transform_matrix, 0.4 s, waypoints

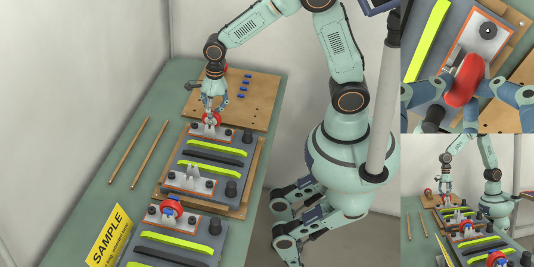R 412 -3 121, 2 8 -100, -22 -97 -8, 21, tips 0 -24 146, 12 11 143, -11 11 143. Base. Camera 384 1141 1074, 5 -73 -68, -100 -7 1
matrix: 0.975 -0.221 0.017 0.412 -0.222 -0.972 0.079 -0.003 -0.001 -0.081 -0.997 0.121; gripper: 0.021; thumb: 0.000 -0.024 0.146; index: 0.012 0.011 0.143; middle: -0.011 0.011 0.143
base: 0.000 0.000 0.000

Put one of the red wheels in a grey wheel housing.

matrix: 0.975 -0.222 0.018 0.412 -0.222 -0.972 0.079 -0.004 0.000 -0.081 -0.997 0.111; gripper: 0.006; thumb: 0.000 -0.011 0.141; index: 0.006 0.004 0.139; middle: -0.004 0.003 0.139
